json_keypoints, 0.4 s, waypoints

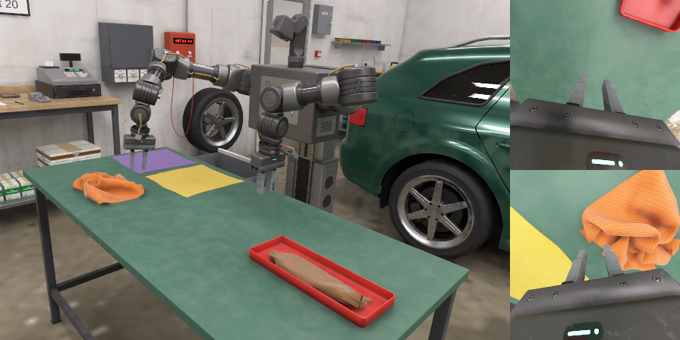R 607 -270 904, 6 -7 -100, 95 -31 8, 32. L 445 259 942, 0 -8 -100, 100 2 0, 29. Base. Camera 1283 1091 1389, -66 -69 -31, -73 68 5
{"right": {"points": [599.1, -262.1, 1023.4, 582.1, -262.2, 901.8, 631.1, -278.2, 905.9]}, "left": {"points": [444.7, 269.5, 1061.3, 468.9, 259.9, 941.7, 420.4, 258.9, 941.8]}, "base": [0.0, 0.0, 0.000]}

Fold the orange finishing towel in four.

{"right": {"points": [613.4, -268.4, 961.9, 590.0, -254.4, 841.9, 636.9, -282.5, 841.9]}, "left": {"points": [444.8, 269.5, 1061.3, 469.0, 259.8, 941.7, 420.4, 258.9, 941.8]}}
